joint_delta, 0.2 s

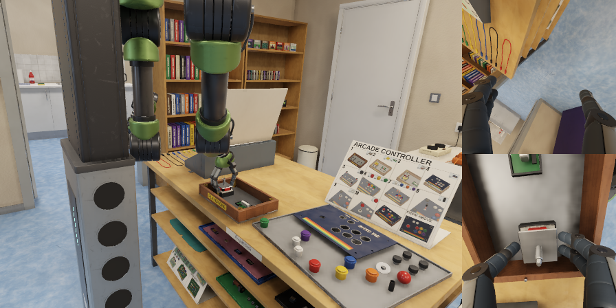R joints -59 31 52 -38 -66 -110, 435 255 855, 0 -2 -100, -100 0 0, 61, tips 0 -39 145, 12 38 147, -12 38 146. L joints 69 -9 126 -30 -114 -46, 166 596 1001, 16 53 -83, -85 -36 -39, 126, tips 0 75 145, 12 -74 147, -12 -74 147. Torso joints 725. Base. Camera -241 -736 1366, 55 78 -29, 82 -57 4

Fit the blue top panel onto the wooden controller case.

R503480593518444450512t500491500i500508500m500508500 B500500500
